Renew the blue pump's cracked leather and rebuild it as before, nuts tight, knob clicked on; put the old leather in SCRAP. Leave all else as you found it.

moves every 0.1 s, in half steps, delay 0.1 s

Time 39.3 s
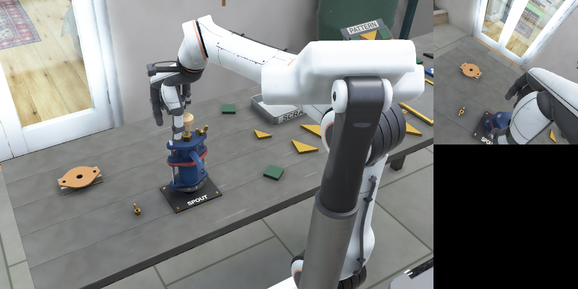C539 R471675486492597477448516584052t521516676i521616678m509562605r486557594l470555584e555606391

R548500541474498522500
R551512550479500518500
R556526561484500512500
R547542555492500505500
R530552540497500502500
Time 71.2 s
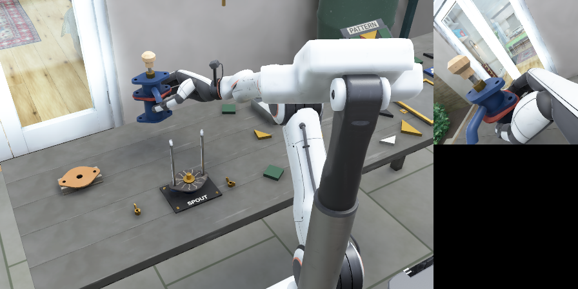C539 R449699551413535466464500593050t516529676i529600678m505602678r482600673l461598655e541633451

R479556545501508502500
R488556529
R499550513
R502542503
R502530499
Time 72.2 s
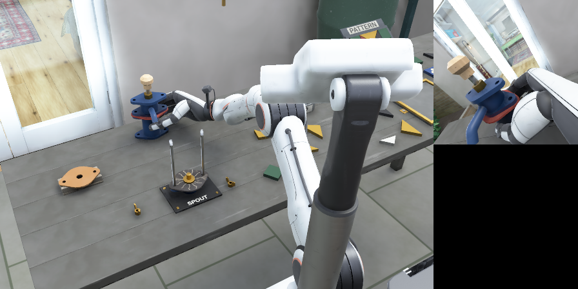C539 R445723560411534470467499595050t516529676i529600678m505602678r482600673l461598655e537650463

hold
hold
R502498499499500498500
hold
hold
R501500497t505532492i500483496m500490497r500495499
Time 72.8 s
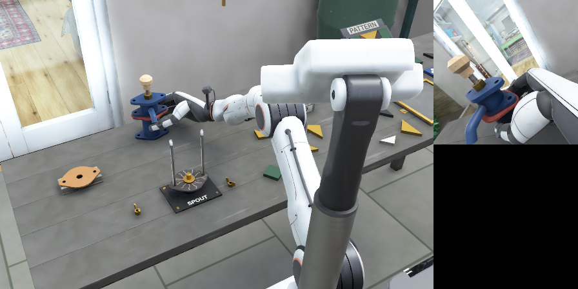C539 R445723560411535470467499595050t518529676i530600678m506602678r482599673l461598655e536651464

R501500497500500500500t501511498i500494499m500497499r500498500
Rt500499500i500501500m500501500r500501500l500501500
Rt500499500i500501500m500501500r500502500l500502500
Rt500499500i500502500m500502500r500502500l500503500
Rt500499500i500502500m500502500r500503500l500503500
Rt501495500i500505500m500505500r500507500l500507500
R503498498t502491500i500511500m500510500r500512500l501513500
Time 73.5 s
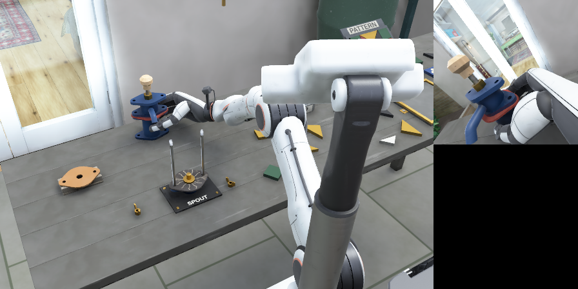C539 R445723560411535470467499595056t518526676i530603678m505605678r482602673l461601655e536651464

R514494503504498502500t503488500i500515500m500514500r500515500l501515500
R527490509507496507500t502490500r500512499l500515500
R539488513508496509500i500506500
R549486516507496507500t501498500
R561480520503498505500l500501500
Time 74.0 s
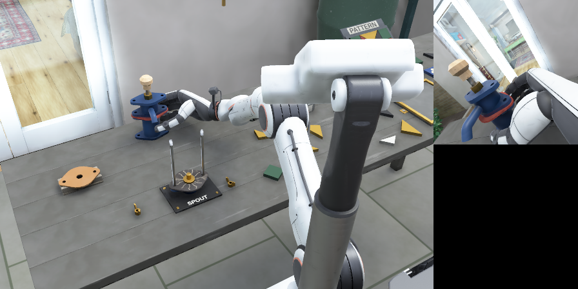C539 R451722562410532469465493594086t521513676i530620678m505620678r482620672l461623655e540653466

R569476522
R561478518
R544484512
R520490506
hold
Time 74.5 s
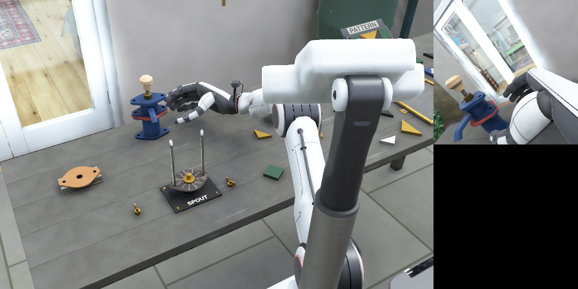C539 R465717567410531469465492593086t521512676i530620678m505620678r482621672l461623655e546654467

hold
hold
hold
R499498498
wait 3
Ri500502500m500499499
Rt500494501i498509501m500483494r500491499l500498500
Rt500483501i495519501m501457472r501463485l503474500
Rt500478500i493519500m503449447r503440452l508443481
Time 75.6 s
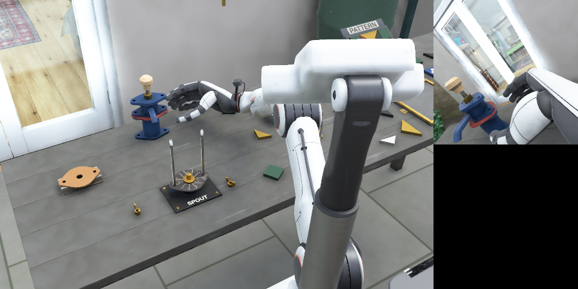C539 R465717567410531469465492593087t521511677i529623678m505615676r482618672l461623655e547654467

Rt500480498i494517497m503464443r504451430l510437446
Rr502479443l504464435
Rr501498472l501492455
Rm500500492l500502482
Rr500500498l501501495
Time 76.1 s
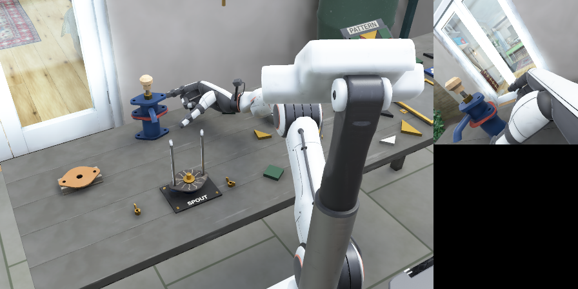C539 R465717567410531469465492593098t521485675i522648676m508561611r486557596l469554590e547654467

R508496490501496497500t500505501i500495501r500500499
R523492476502492492500t500510501i500489501
R541488460500486486500t500513501i500490501
R556486443500480478500t500511500i500493500
R562488429504474476500t500504500i500494500
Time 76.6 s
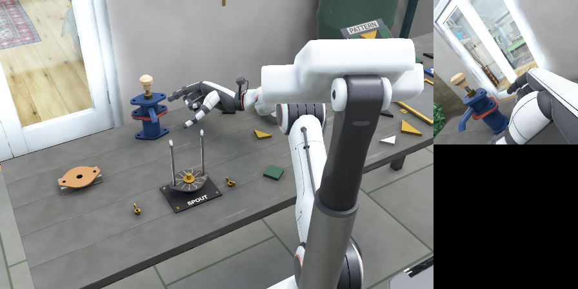C539 R472716561415538463458495590081t521497677i522637678m508562606r486557594l470555585e550647464

R554490420505470478500t500503501i500495501l500500499
R539494413507468481500t500516501i500483501m501500496r500500497l501501497
R527496404509464485500t500505500i500494500m500500499r500500499l500500499
R522498401510464486500t500513500i500487500m500500497r500501497l501501498
R517500401510464486500t500492499i500509499m500500502r500500502l500500501
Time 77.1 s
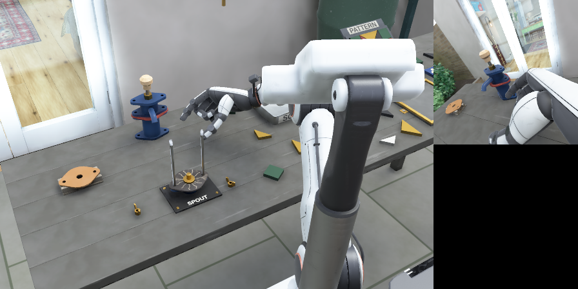C539 R484716537435554447435498576062t521509677i522623678m509562604r486557592l470555583e553636455

R514498400511464488500t500492499
R514498403510464489500
R513500413508468490500
R510500434506476491500
R507498460504484495500
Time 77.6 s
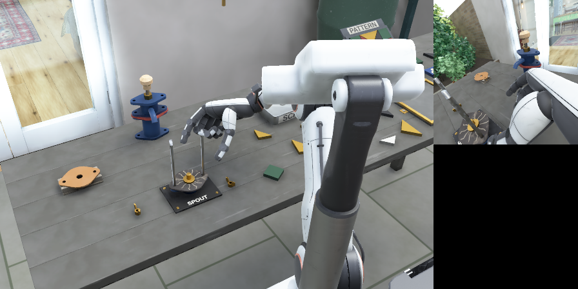C539 R489717512458566438417499555073t521502676i522630678m509562605r486557594l469556584e552627446

R503498482
hold
hold
hold
R494506483
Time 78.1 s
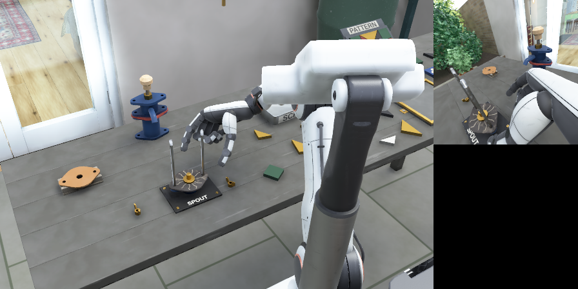C539 R490717508462567436414499551073t521502676i522630678m509562605r486557594l469556584e551627445

R484516468
R472526449
R468530442499500498500
R471528447
R480520461t500504500i500496500
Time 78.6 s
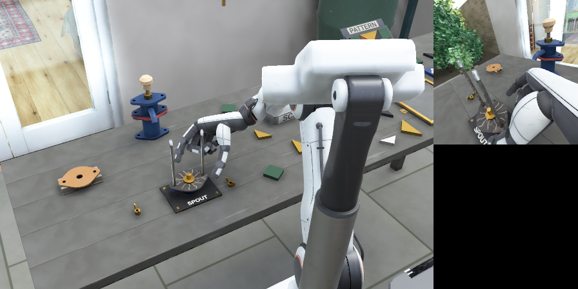C539 R484722499462567436414500551073t521502676i522630678m509562605r486557594l469556584e549624442

R486516471t500506500i500493500
R490512478t500506500i500493500
R494506487t500506500i500494500
Rt500505500i500494500
Rt500505500i500494500
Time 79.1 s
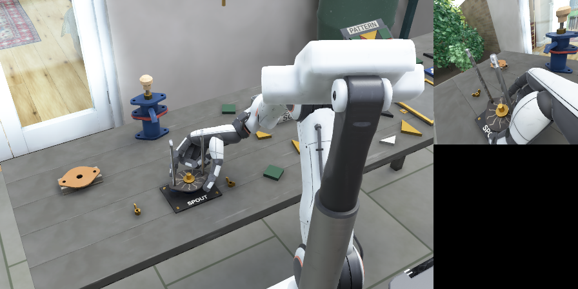C539 R480727492462567436414500551061t522509676i522622678m509562605r486557594l469556584e548622439

Rt500501500i500498500
Rt500506500i500494500m500500499r500500499l501500499
Rt500511500i500489500m500499495r500500496l501501496
R501496497t501514500i501487500
R501488497m500500495r500500496l501501496
R501476497t501515500i501486500m500500495r500500496l501501497
R502458499r500500496l501501497
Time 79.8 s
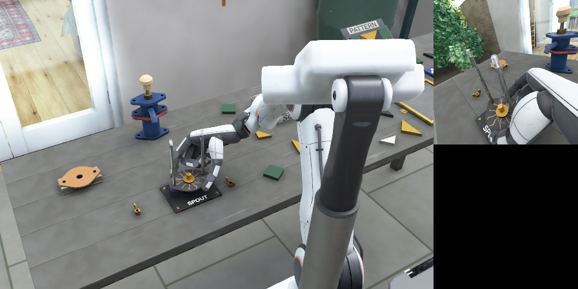C539 R480725492462567436414501551058t521511677i522619678m509561599r486557589l470557580e548621438

R502442499m500500496r500501496l500501497
R500432500500498500500m500500496r500501496l500501497
R501430497
R499430498m500501496r499501496l500501497
R502430499
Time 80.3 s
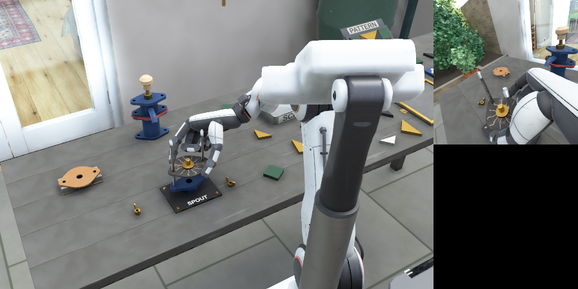C539 R480711492463567436414501551057t521512677i521619678m509561593r486558583l470558575e549617432

R502428499
R501430497m500502498r500502499l500500499
R499438498
R501454497
R502474499r499502499
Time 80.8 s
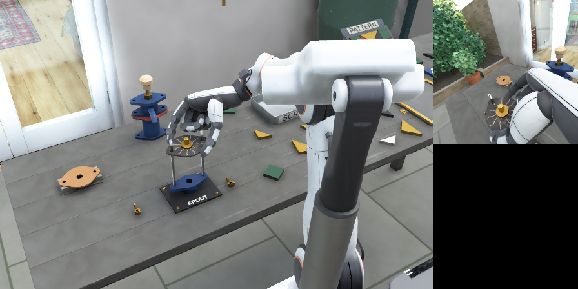C539 R480692492463567436414501550059t521512677i521619678m509564589r486560580l469559573e550614424

hold
hold
hold
hold
hold
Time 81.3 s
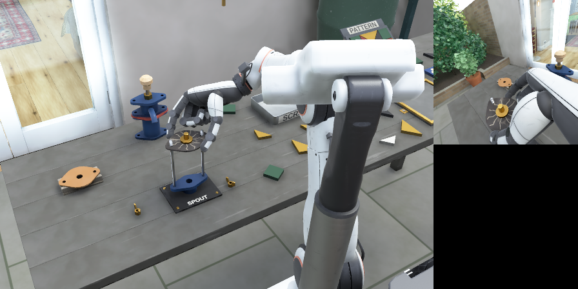C539 R480690492463567436414501550059t521512677i521619678m509564589r485561580l469559572e550613424

R501474497
R503450501500502500500
R513438513500506500500
R528444532500512500500
R548466557502520499500
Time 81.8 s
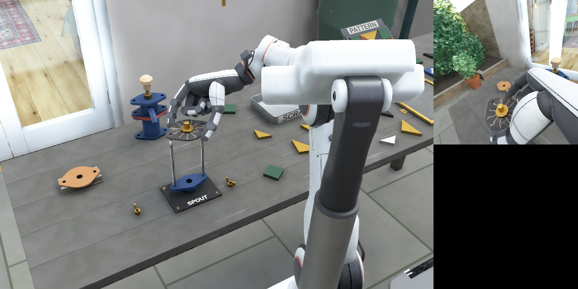C539 R482680494461567437415501553059t521512677i521619678m509564589r485561580l469559572e551612422

R564494573502526499500
R569508582502528499500
R568510584502530499500
R567510583502530499500
R569512582503530498500
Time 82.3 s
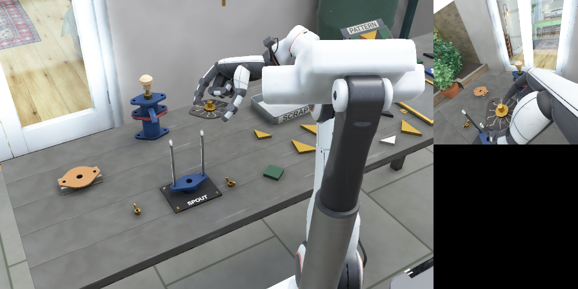C539 R498680516447568449431501572059t521512677i521619678m509564589r485561580l469559572e556614426

R567512583503530498500
R567512583504530495500
R566518584505530492500
R565520582505530492500
R564524580503530491500
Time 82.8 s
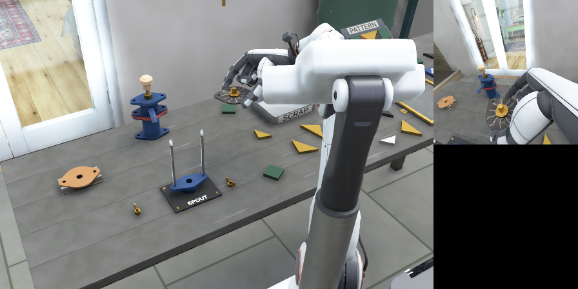C539 R516684540439571466453502588059t521512677i521619678m509564589r485561580l469559572e561618433

R562526579505528490500
R560528578506528487500
R560530578506528487500
R557534578505526485500
R557538578505524482500
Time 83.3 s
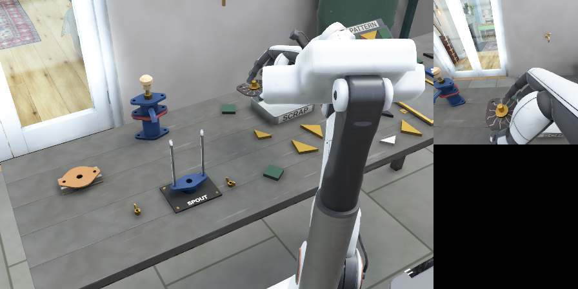C539 R533692563440578483476503597059t521512677i521619678m509564589r485561580l469559572e565624441

R555540579505524482500
R555540579505524482500
R554540577505524482500
R554542577504526481500
R554542577504524481500
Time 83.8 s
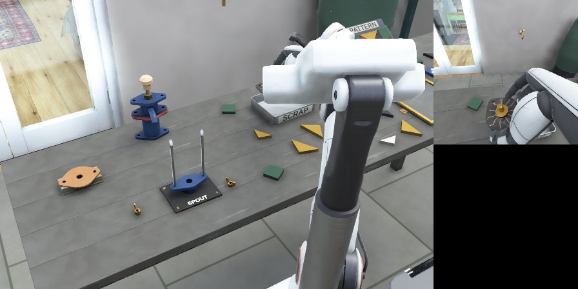C539 R549704585450587495498504600059t521512677i521619678m509564589r485561580l469559572e568634453

R551540576507524481500
R541530560506520484500
R526520540504514488500
R511508521
R502502506
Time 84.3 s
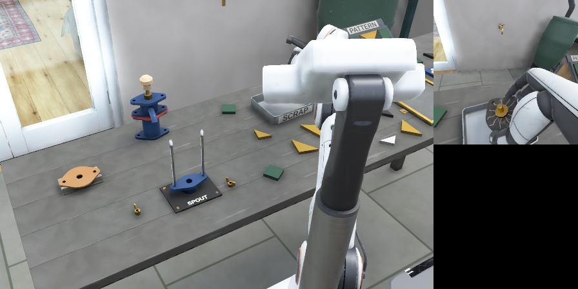C539 R561714602462592504514501599059t521512677i521619678m509564589r485561580l469559572e568648463

hold
hold
hold
R498496497502500499500
R496504491502502499500
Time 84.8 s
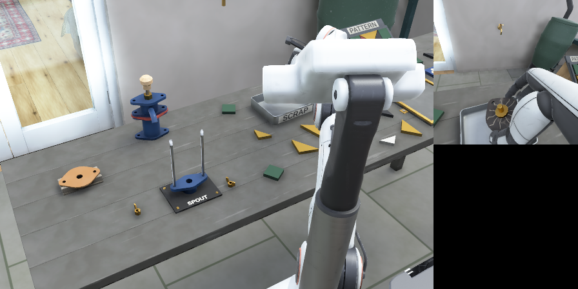C539 R561714602463593505515500599059t521512677i521619678m509564589r485561580l469559572e568647463

R496520479501506497500
R497542476500508496500
R497560485500504496500
R497564495500502496500
R499552498
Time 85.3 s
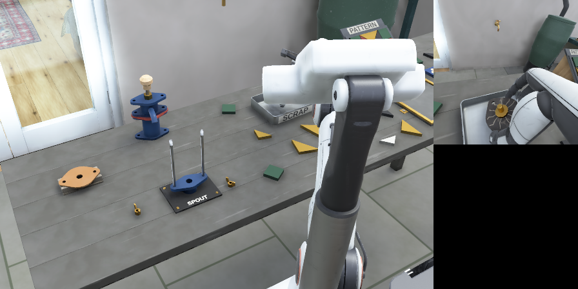C539 R561725599466594507519500598059t521512677i521619678m509564589r485561580l469559572e567643460

R499530498
R501522497
R501518497
hold
Rt499514499i501486499
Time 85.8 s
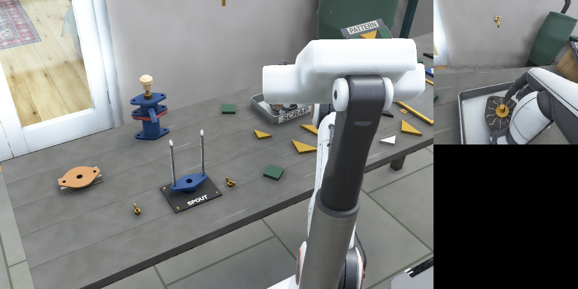C539 R561732599466594507519500598059t522512677i521619678m509564589r485561580l469559572e566646462

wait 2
Rt499507500i500493500
Rt500500501i500500501
R498500497t500499500i500501500
R498498497t500498500i500501500
R498492497t500497500i500501500
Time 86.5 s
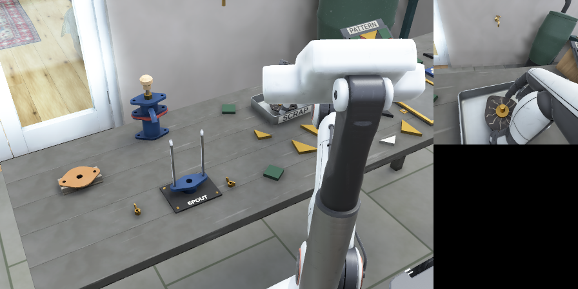C539 R561732599466594506519500598061t522511677i521622678m509564589r485561580l469559572e566646462

R499486498t500496500i500502500
R501486497i500504500m500499504r500499502l500499502
R501492497m500499508r500500505l500499505
Rt499499500m500499508r500499506l501498504
Rm500500509r500499504l502498507
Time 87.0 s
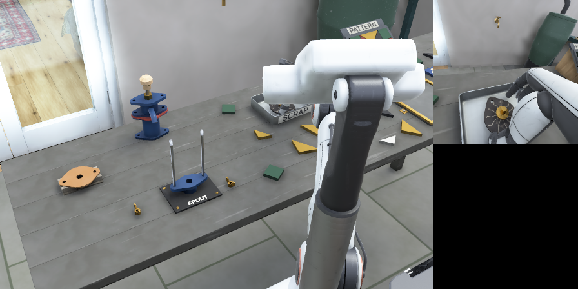C539 R561731599466594507519500598066t522507677i521625678m509563593r485560582l468558575e566645462

Rm500499508r501496506l501499505
Rt500503500i500499500m500499507r500497508l501499507
R497498499500498500500t500505500i500497500
R496496500
Rt500504500i500496500
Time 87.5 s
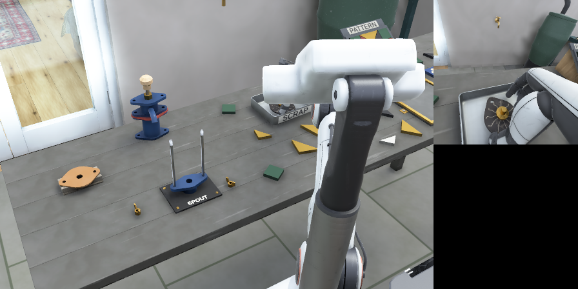C539 R560731599466594507518500598063t522509677i521624678m509562605r486557593l470556584e566645462

Rt500504500i500496500
R499498498t500504500
Rt500504500i500496500
R497496499t500504500i500496500
Rt500504500i500496500
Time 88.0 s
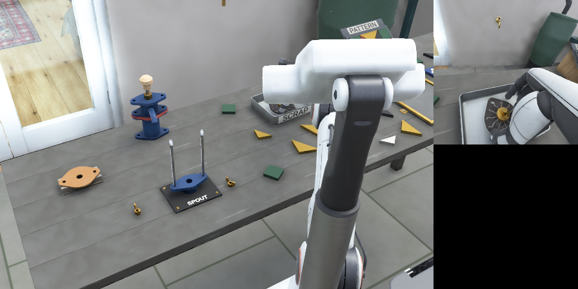C539 R560731599466594506518500598052t522516677i521617678m509562605r486557594l470556585e566646462

Rt500504500i500496499
R499498498t500504498i500495496
Rt500504496i500495494
Rt500504493i500495491
R499496498t499503493i500496491
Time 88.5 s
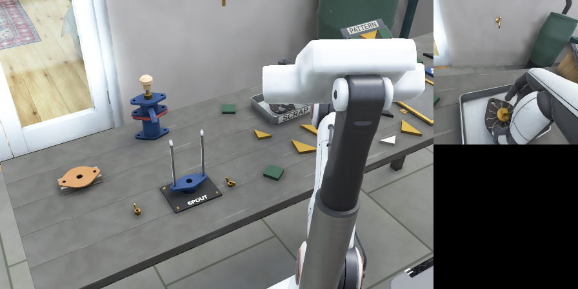C539 R560731600466594506518500598042t522522674i521609673m509562605r486557594l470556585e566646462

Rt500501497i501496491
R499500498t500497504i501496491
R499504498t500501500i501496492
R499506498t500506490i501496495
R498506497t501506488i501496498
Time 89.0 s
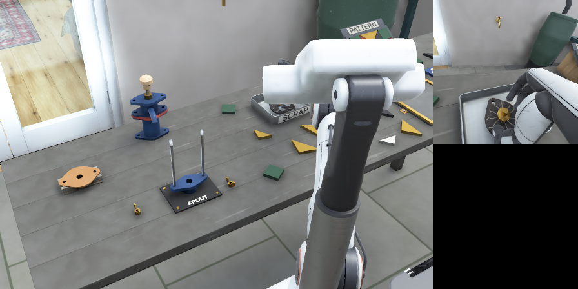C539 R560731600466594506518500598036t522524670i523602658m509562605r486557594l470556585e566646463

R498506497t501504490i501496499
R499506498t501503492i500495499
R501504497t501504495i501495500
R501502497t501503497i501495500
Rt501503499i501495500
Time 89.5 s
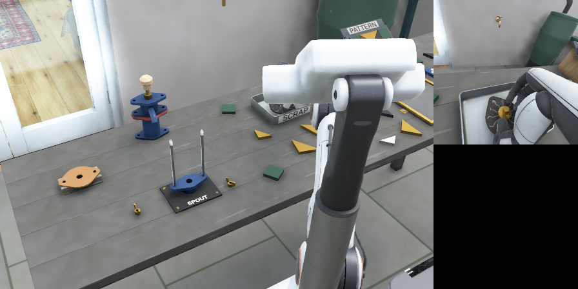C539 R560734600466594506518500598023t523533655i525594657m509562605r486557594l470556585e566647463

Rt500503500i500495500
Rt501506500i500495500
Ri500495500
Rt501505500i501495500
Rt500504500i501495500
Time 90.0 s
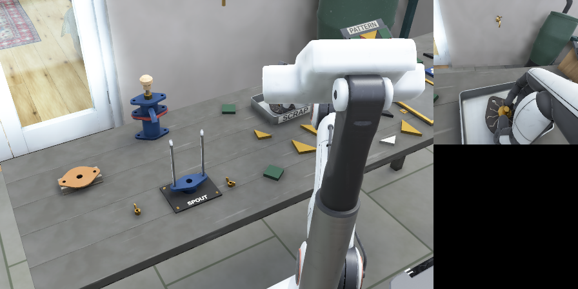C539 R560734600466594506518500598014t524539655i525587657m509562605r486557594l470556585e566647463

Rt500504500i501495500
Rt500504500i500495500
Rt500504500i500495500
Rt500505500i500495500
Rt500505500i501495500
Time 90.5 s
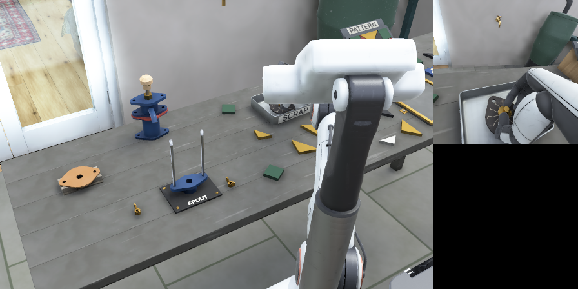C539 R560734600466594506518500598003t524546655i526580657m509561605r486557594l470556585e566647463

Rt500500499i500499500
Rt500501499i500497498m500500499r500500499l501500499
Rt501504498i501495497m500500496r500501496l501500496
Rt501506497i501494496m500499495r500500496
Rt501506498i501495497m500500495r500500496l501501496
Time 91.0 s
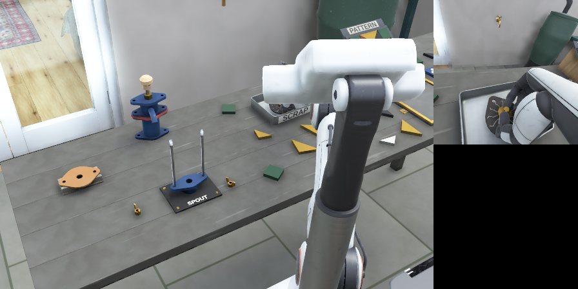C539 R560734600466594506518500598001t525547654i526578657m509561602r486557590l470556582e566647463

Rt500507498i501494497m500500495r500500496l501501496
R499488498m500500496r500501496
R499476498m500500496r500501496l500501497
R499458498m500500496r500501496l500501497
R501444497t501506498m500500496r500501496l500501497
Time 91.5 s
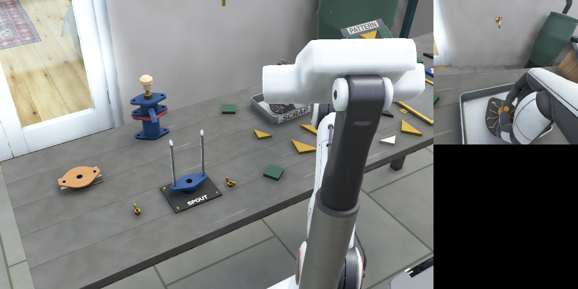C539 R560730600466594506518500598001t524548654i526578657m509561595r486558584l470558576e566646462

R501442497m500500496r500501496l500501497
R501454497
R498472497m500502498r499502498l500501498
R498486497
R499494498
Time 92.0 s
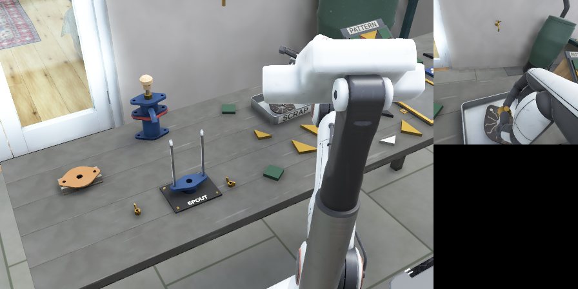C539 R560720600466594506518500598001t524548654i526578657m509563590r486559580l469559573e566643461

Rm500501499r500502499
hold
R489490490500498500500
R471478481500494500500
R448462467500490500500
R430452454497486499500
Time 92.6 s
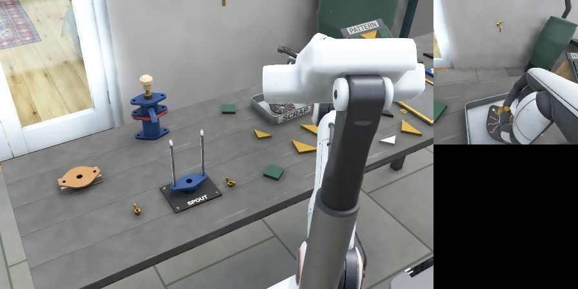C539 R557718598466594506516500599002t524548654i526578657m509564589r486561579l469559572e565642459

R423446450497482499500
R420444449497482499500
R420444449497482499500
R417442449497482502500
R419442448497480502500
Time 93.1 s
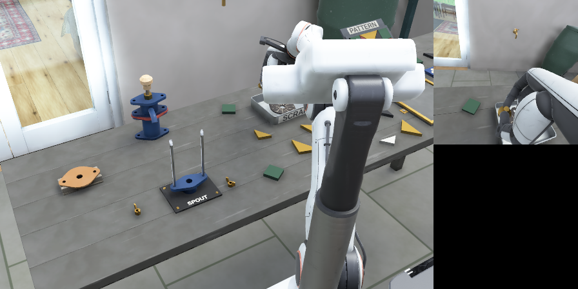C539 R534703584466594499500501600002t524548654i526578657m509564589r486561579l469559572e557628448

R419444448497480499500
R419446448497482499500
R416446447497482502500
R417448449497482502500
R417454449497480499500
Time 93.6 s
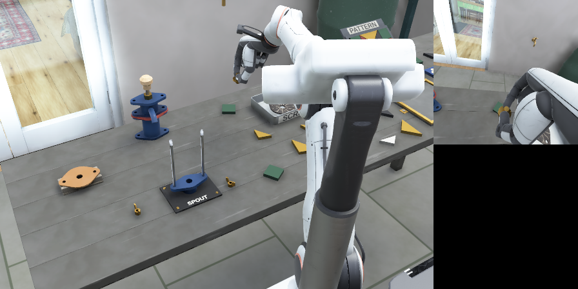C539 R512689570467594492483502599002t524548654i526578657m509564589r486561579l469559572e551622439

R413460446498480501500
R411466443498480501500
R412474445498480501500
R411480443498480501500
R408484442498480501500
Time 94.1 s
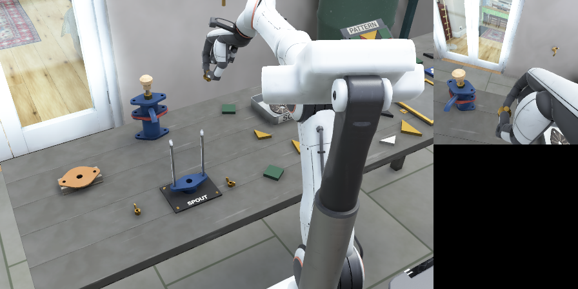C539 R488680556469594486466503594002t524548654i526578657m509564589r486561579l469559572e545619433

R408488442498480501500
R409494444498480501500
R407498441498480501500
R407498441499480503500
R408498442499480503500
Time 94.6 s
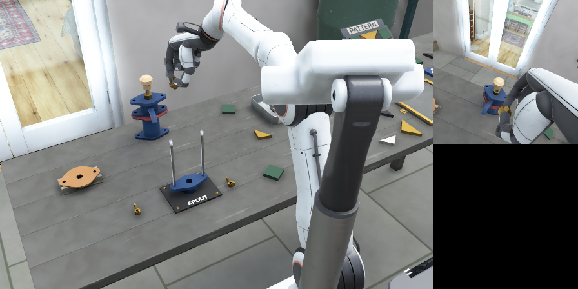C539 R465679541473594480450504587002t524548654i526578657m509564589r486561579l469559572e540618431

R411500443498480501500
R409504444498480501500
R409514444501480502500
R411524446501480502500
R415536450499482503500
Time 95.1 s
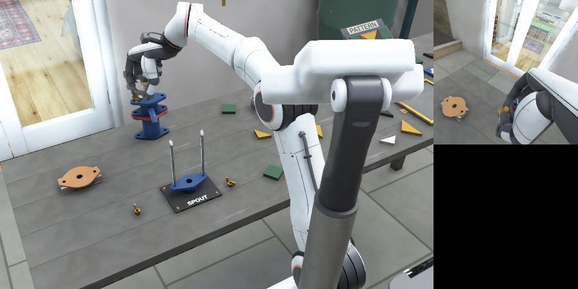C539 R437681524478594475433504574002t524548654i526578657m509564589r486561579l469559572e530621430

R417548451499482503500
R424558456499482503500
R430566462499484503500
R433576467499486503500
R439580468501486502500
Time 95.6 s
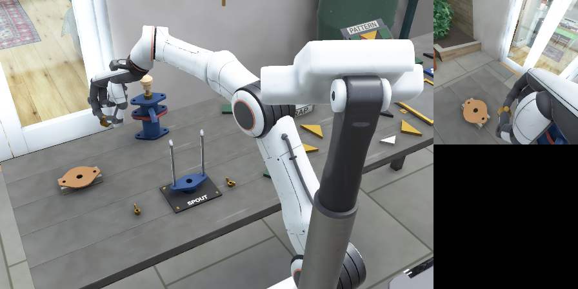C539 R416697512482594471421505562002t524548654i526578657m509564589r486561579l469559572e519627434

R443582470501488502500
R443584470499488503500
R453570475499490503500
R468550483501492502500
R482526490
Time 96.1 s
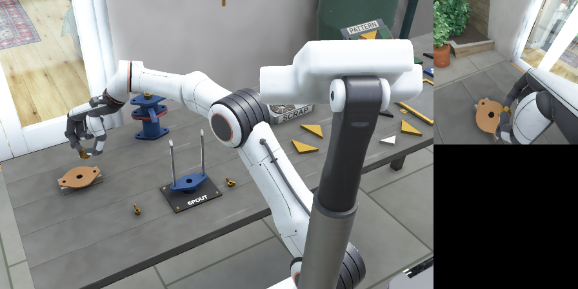C539 R400718504486594468415505552002t524548654i526578657m509564589r486561579l469559572e510637438

R493510497
R503498501499500503500
hold
hold
hold
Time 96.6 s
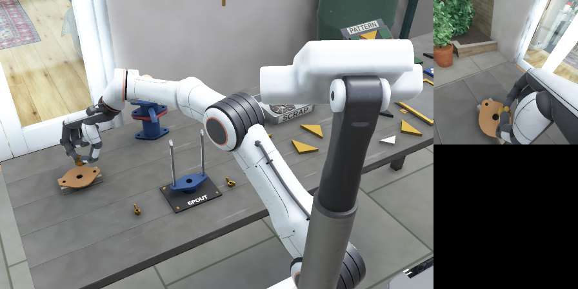C539 R399721503486594468414504550002t524548654i526578657m509564589r486561579l469559572e509638438

hold
hold
R504496502
hold
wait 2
R498510489501500502500
